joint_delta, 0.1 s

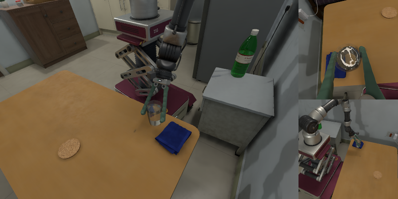R joints 18 68 -15 119 -150 32 27, 402 -355 114, 14 -58 -80, -97 -23 0, 75. Torso joints 83. Camera 674 -610 554, -54 49 -68, 72 69 -8

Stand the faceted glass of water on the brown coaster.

R558500492487497484501491
